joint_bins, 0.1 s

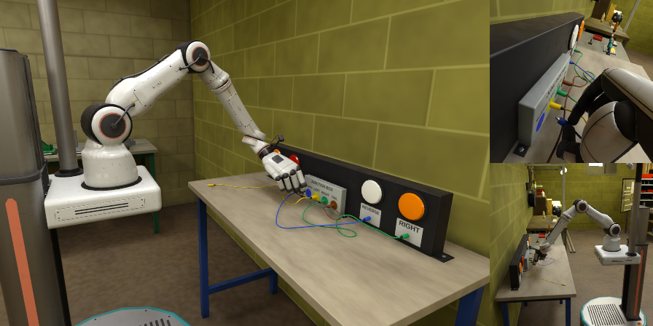R joints -13 49 93 -86 64 144, 734 -41 40, 37 -15 -91, -2 -99 16, 0, tips 28 52 154, 26 77 156, 9 64 88, -15 61 79, -31 60 72. Torso joints 526. Base. Camera 23 -972 452, 44 87 -24, 89 -45 1

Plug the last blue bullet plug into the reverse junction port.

128 128 128 128 128 128 0 128 128 128 128 128 128 128 128 128 128 128 128 128 128 128 128 128 128 128
